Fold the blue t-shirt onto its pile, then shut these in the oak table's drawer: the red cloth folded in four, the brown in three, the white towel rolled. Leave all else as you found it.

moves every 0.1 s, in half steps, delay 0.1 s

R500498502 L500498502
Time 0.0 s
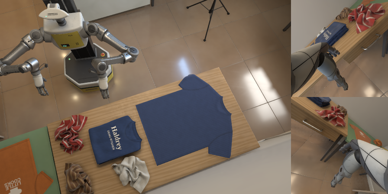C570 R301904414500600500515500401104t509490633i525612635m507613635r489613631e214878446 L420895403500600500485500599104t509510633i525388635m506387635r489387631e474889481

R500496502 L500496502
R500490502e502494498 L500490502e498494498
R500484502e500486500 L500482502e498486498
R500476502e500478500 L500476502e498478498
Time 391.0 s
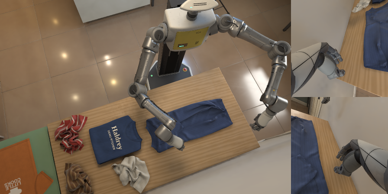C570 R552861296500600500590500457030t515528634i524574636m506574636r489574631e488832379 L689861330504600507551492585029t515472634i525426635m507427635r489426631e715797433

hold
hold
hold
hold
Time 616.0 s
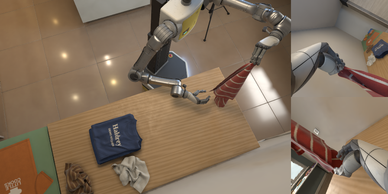C570 R618879388590513541541500409035t514525634i525577635m506577635r489577631e483875430 L647754390473571435576558531000t518455633i527449635m505446636r489448632e695785496

R536498516500492498500 Lt501483493
R535498514500494498500 Lt501483493
R534500516500494498500 Lt501483493
R534498516500494498500 Lt501483493
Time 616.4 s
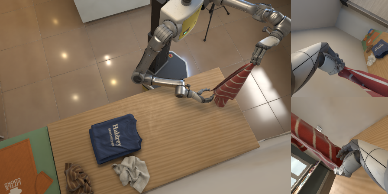C570 R626879391588511545546500411035t514525634i525577635m506577635r489577631e489876426 L647754390473571435575558531000t518455633i527449635m505446636r489448632e695785496

R525498513500496500500 Lt501483493
R509498507500498500500 Lt501483493
Lt501483493
Lt501483493
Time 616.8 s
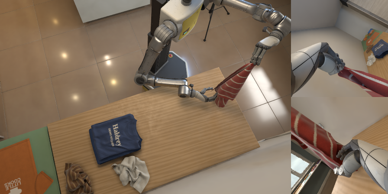C570 R631879393587510548549500413035t514525634i525577635m506577635r489577631e493877424 L647754390473571435575558531000t518455633i527449635m505446636r489448632e695785496

R500498502 Lt501483493
Lt501483493
Lt501483493
Lt501483493
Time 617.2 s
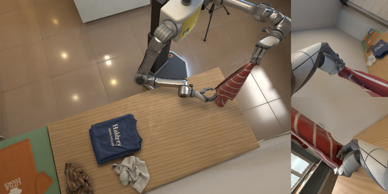C570 R631879393587510548549500413035t514525634i525577635m506577635r489577631e493877424 L647754390473571435575558531000t518455633i527449635m505446636r489448632e695785496

Lt501483493
Lt501483493
Lt501483493
Lt501483493
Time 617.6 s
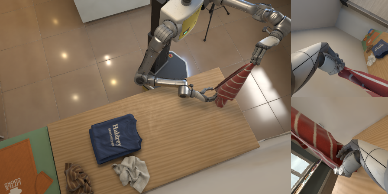C570 R631879393587510548549500413035t514525634i525577635m506577635r489577631e493877424 L647754390473571435575558531000t518455633i527449635m505446636r489448632e695785496

Lt501483493
Lt501483493
Lt501483493
Lt501483493
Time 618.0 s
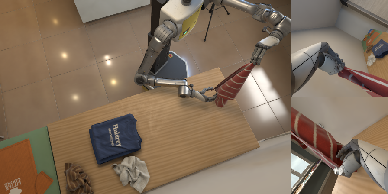C570 R631879393587510548549500413035t514525634i525577635m506577635r489577631e493877424 L647754390473571435575558531000t518455633i527449635m505446636r489448632e695785496

Lt501483493
Lt501483493
Lt501483493
Lt501483493
Lt501483493
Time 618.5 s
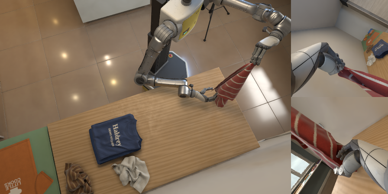C570 R631879393587510548549500413035t514525634i525577635m506577635r489577631e493877424 L647754390473571435575558531000t518455633i527449635m505446636r489448632e695785496

Lt501483493
Lt501483493
Lt501483493
Lt501483493
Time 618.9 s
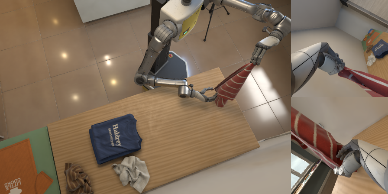C570 R631879393587510548549500413035t514525634i525577635m506577635r489577631e493877424 L647754390473571435575558531000t518455633i527449635m505446636r489448632e695785496

Lt501483493
Lt501483493
Lt501483493
Lt501483493
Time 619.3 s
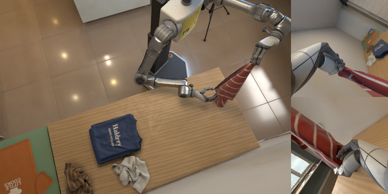C570 R631879393587510548549500413035t514525634i525577635m506577635r489577631e493877424 L647754390473571435575558531000t518455633i527449635m505446636r489448632e695785496

Lt501483493
Lt501483493
Lt501483493
Lt501483493
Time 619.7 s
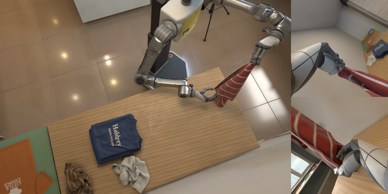C570 R631879393587510548549500413035t514525634i525577635m506577635r489577631e493877424 L647754390473571435575558531000t518455633i527449635m505446636r489448632e695785496

Lt501483493
Lt501483493
Lt501483493
Lt501483493
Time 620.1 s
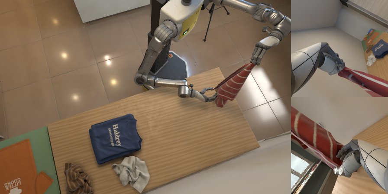C570 R631879393587510548549500413035t514525634i525577635m506577635r489577631e493877424 L647754390473571435575558531000t518455633i527449635m505446636r489448632e695785496

Lt501483493
Lt501483493
Lt501483493
Lt501483493
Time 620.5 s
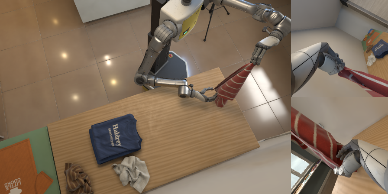C570 R631879393587510548549500413035t514525634i525577635m506577635r489577631e493877424 L647754390473571435575558531000t518455633i527449635m505446636r489448632e695785496

Lt501483493
Lt501483493
Lt501483493
Lt501483493
Lt501483493
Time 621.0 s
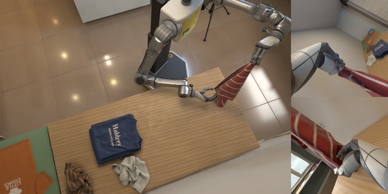C570 R631879393587510548549500413035t514525634i525577635m506577635r489577631e493877424 L647754390473571435575558531000t518455633i527449635m505446636r489448632e695785496

Lt501483493
Lt501483493
Lt501483493
Rm500499500r500499500 Lt501483493
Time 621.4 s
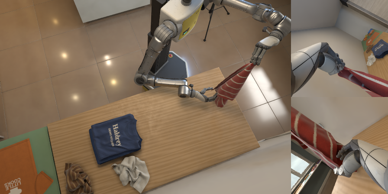C570 R631879393587510548549500413035t514525634i525577635m506577635r489577631e493877424 L647754390473571435575558531000t518455633i527449635m505446636r489448632e695785496

Rt500503500i500496500m500496500r500496500 Lt501483493
Rt501504500i500495500m500495500r500495500 Lt501483493
Rm500495500r500495500 Lt501483493
Rt500503501i500495500m500495500r500495500 Lt501483493
Rt500503501i500495500m500495500r500495500 Lt501483493
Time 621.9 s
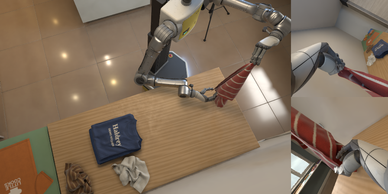C570 R631879393587510548549500413027t515529634i525572635m506572635r489572631e493877424 L647754390473571435575558531000t518455633i527449635m505446636r489448632e695785496

Rt500503500i500495500m500495500r500495500 Lt501483493
Rt501505500i500495500m500495500r500495500 Lt501483493
Rt501506500i500495500m500495500r500495500 Lt501483493
Ri500495500m500495500r500495500 Lt501483493
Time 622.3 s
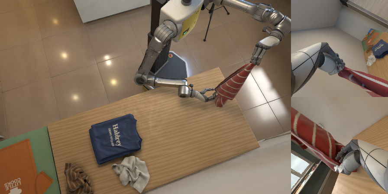C570 R631879393587510548549500413016t516533634i525566635m506565636r489565631e493877424 L647754390473571435575558531000t518455633i527449635m505446636r489448632e695785496

Rt501505500i500495500m500495500r500495500 Lt501483493
Rt501505500i500495500m500495500r500495500 Lt501483493
Rt501505500i500495500m500494500r500495500 Lt501483493
Rt501505500i500494500m500494500r500495500 Lt501483493
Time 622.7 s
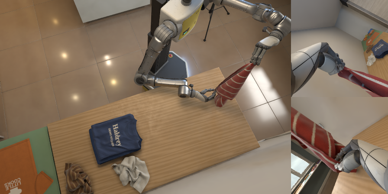C570 R631879393587510548549500413004t517539635i525560636m506559636r489559631e493877424 L647754390473571435575558531000t518455633i527449635m505446636r489448632e695785496

Rt501505500i500494500m500494500r500495500 Lt501483493
Rt501505500i500494499m500494500r500495500 Lt501483493
Rt501507499i499494498r500496500 Lt501483493
Rt501507499i499497499m500497498 Lt501483493
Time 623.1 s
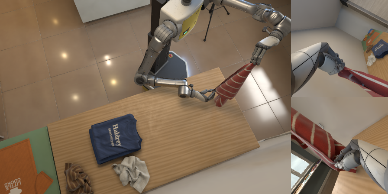C570 R631879393587510548549500413000t517541636i526555636m507554637r489553632e493877424 L647754390473571435575558531000t518455633i527449635m505446636r489448632e695785496

Rt502514496i498493498m500494497 Lt501483493
Rt503521492i497489496m499492496 Lt501483493
Rt503526489i496485494m499490495 Lt501483493
Rt503527489 Lt501483493
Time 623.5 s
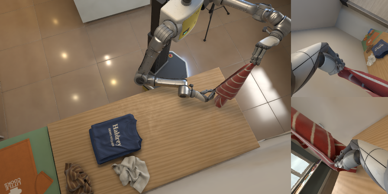C570 R631879393587510548549500413000t517543636i526554636m507553637r489551632e493877424 L647754390473571435575558531000t518455633i527449635m505446636r489448632e695785496

Rt503526489 Lt501483493
Rt503525490 Lt501483493
Rt503525490 Lt501483493
Rt503525490 Lt501483493
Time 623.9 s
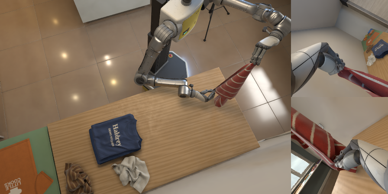C570 R631879393587510548549500413000t517544635i527553635m507553637r489551632e493877424 L647754390473571435575558531000t518455633i527449635m505446636r489448632e695785496

Rt503525490 Lt501483493
Rt503525490 Lt501483493
Rt503525490 Lt501483493
Rt503525490 Lt501483493
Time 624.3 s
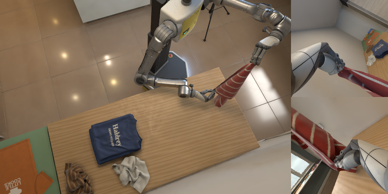C570 R631879393587510548549500413000t517544635i527553635m507553637r489551632e493877424 L647754390473571435575558531000t518455633i527449635m505446636r489448632e695785496

Rt503525490 Lt501483493
Rt503525490 Lt501483493
Rt503525490 Lt501483493
R502498502t503525490 L502498504t501483493
R506498503500498500500t503525490 L505498505t501483493 B499501498
R512498501t503525490 L511498505500498502500t501483493 B497501495
R516496502500498500500t503525490 L515498506500496500500t501483493 B496501493
R518496502500496500500t503525490 L517496506500496500500t501483493 B495502492
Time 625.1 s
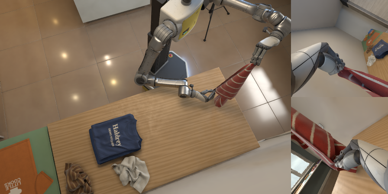C570 R631879393587510549549500413000t517544635i527553635m507553637r489551632e494877424 L648754389472571435575558531000t518455633i527449635m505446636r489448632e695785496

R522498501t503525490 L522496505500496500500t501483493 B494503490
R528498499498496502500t503525490 L530498506500496500500t501483493 B493503488
R532498500498494502500t503525490 L534498506500494500500t501483493e507496511 B492504486
R536496498500494500500t503525490 L536498506500494500500t501483493e508498515 B491504484
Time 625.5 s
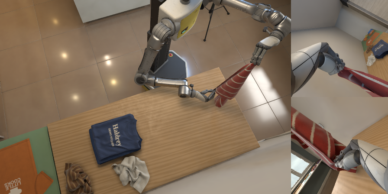C570 R631879393587511549549500413000t517544635i527553635m507553637r489551632e494877424 L648754389472571435575558531000t518455633i527449635m505446636r489448632e694785496

R540498501500494500500t503525490 L537496508498492500500t501483493e509498511 B490504482
R542496499500492500500t503525490 L541496507498492500500t501483493 B489505481
R544498499500492500500t503525490 L544498505500492500500t501483493 B488506480
R548498500500492500500t503525490 L550498506500492500500t501483493 B488506479
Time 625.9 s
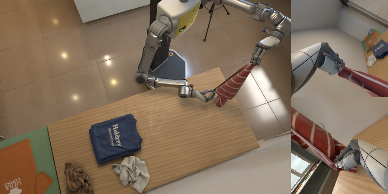C570 R631879393587510549549500413000t517544635i527553635m507553637r489551632e494875424 L647754389472570435575558531000t518455633i527449635m505446636r489448632e693785497

R550496500500492500500t503525490 L551498508500492500500t501483493 B487506479
R551496498498492502500t503525490 L551498508500490500500t501483493 B487506478
R553498498498492502500t503525490 L552498506500490498500t501483493 B487506477
R553498498500490502500t503525490 L552498506500490498500t501483493 B487506476
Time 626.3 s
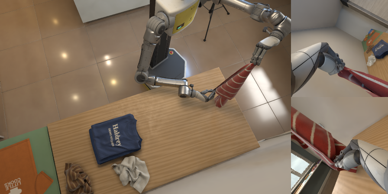C570 R631879393587510549549500413000t517544635i527553635m507553637r489551632e494872425 L648754390472571435575558531000t518455633i527449635m505446636r489448632e691785497

R553498496500490500500t503525490 L552498506500490500500t501483493 B486506476
R553498496500492500500t503525490 L554498506500490500500t501483493 B486506477
R553496498500492502500t503525490 L553496508500490500500t501483493 B486506477
R552496500500492502500t503525490 L551496508498492500500t501483493e510494513 B487506477
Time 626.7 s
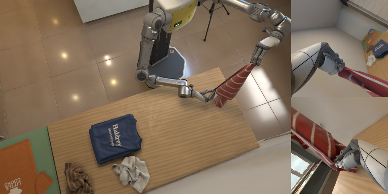C570 R631879393587510549549500413000t517544635i527553635m507553637r489551632e495866425 L647754389473571435575558532000t518455633i527449635m505446636r489448632e689785497

R551498498498492502500t503525490 L552498506498492500500t501483493 B487506477
R551498498498492500500t503525490 L550498504500490500500t501483493 B487506478
R547496497500492500500t503525490 L546498505500492500500t501483493 B488506479
R545496497500492502500t503525490 L543498507500492500500t501483493 B489505480
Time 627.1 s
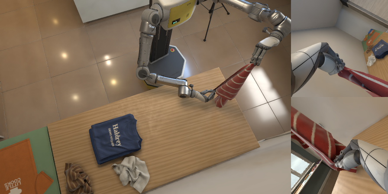C570 R631879393587510548549500413000t517544635i527553635m507553637r489551632e496859427 L647754389472571435575558531000t518455633i527449635m505446636r489448632e688784497

R541498497500494502500t503525490 L542498505500492500500t501483493 B489505481
R536498498500494500500t503525490 L538498504500492498500t501483493 B490505483
R534498500500494500500t503525490e547476479 L534498506500494498500t501483493 B491504484
R532496500500494502500t503525490e544480483 L532498504500494500500t501483493 B492503486
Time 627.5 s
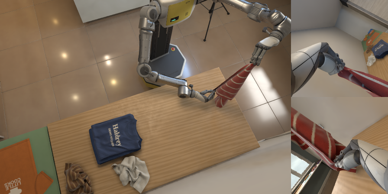C570 R631879393587510548549500413000t517544635i527553635m507553637r489551632e499852428 L647754389473571435576558531000t518455633i527449635m505446636r489448632e687784497

R526498499t503525490e538480484 L526498503t501483493 B493503488
R522498501500496500500t503525490e534482486 L522498503500496500500t501483493 B494503490
R520498502t503525490e532486488 L518498504500496500500t501483493 B495502491
R514496500498498500500t503525490e525488491 L514498504t501483493 B496502493
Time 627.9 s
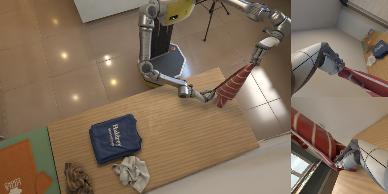C570 R631879393587510548549500413000t517544635i527553635m507553637r489551632e501849430 L647754389472571435575558531000t518455633i527449635m505446636r489448632e686784497

R508496501t503525490 L508496503500498500500t501483493 B497502495
R504498502t503525490 Lt501483493
Rt503525490 L500498504t501483493
Rt503525490 Lt501483493
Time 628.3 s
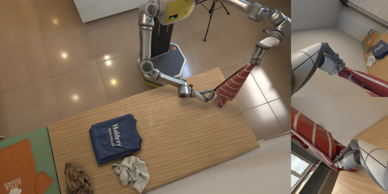C570 R631879393587510548548499412000t517544635i527553635m507553637r489551632e502848432 L647754389472571435575558531000t518455633i527449635m505446636r489448632e685784497

Rt503525490 Lt501483493
Rt503525490 Lt501483493
Rt503525490 Lt501483493
Rt503525490 Lt501483493
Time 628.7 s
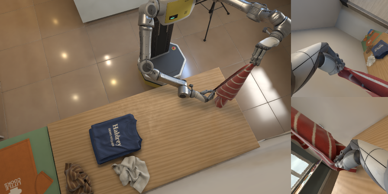C570 R631879393587510548548500412000t517544635i527553635m507553637r489551632e502848432 L647754389472571435575558531000t518455633i527449635m505446636r489448632e685784497

Rt503525490 Lt501483493
Rt503525490 Lt501483493
Rt503525490 Lt501483493
Rt503525490 Lt501483493
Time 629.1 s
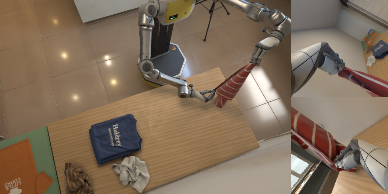C570 R631879393587510548548500412000t517544635i527553635m507553637r489551632e502848432 L647754389472571435575558531000t518455633i527449635m505446636r489448632e685784497

Rt503525490 Lt501483493
Rt503525490 Lt501483493
Rt503525490 Lt501483493
R496496502t503525490 Lt501483493
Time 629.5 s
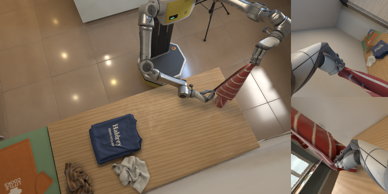C570 R631879393587510548548500412000t517544635i527553635m507553637r489551632e502848432 L647754389472571435575558531000t518455633i527449635m505446636r489448632e685784497

R476480499493502505500t503525490 L501506510502494500500t501483493
R448458496485502510500t503525490 L502518520504486498500t501483493
R432448494480502512500t503525490 L501522526506482499500t501483493
R432446494480502512500t503525490 L503522527506480499500t501483493
